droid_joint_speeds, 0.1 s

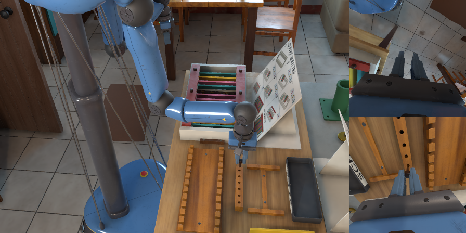R joints 48 3 104 0 -107 -109, 329 -493 90, 0 0 -100, -88 48 0, 14. L joints 23 -9 127 0 -114 -37, 351 330 147, 6 3 -100, 24 97 4, 20. Torso joints 802. Base. Camera -171 -1277 1118, 24 71 -66, 93 -36 -6

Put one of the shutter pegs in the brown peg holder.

[0.02, 0.01, -0.09, 0.01, 0.05, -0.02, 1.00, -0.02, 0.00, 0.00, -0.01, 0.00, 0.01, 0.79, 0.000, 0.000, 0.000, 0.00]
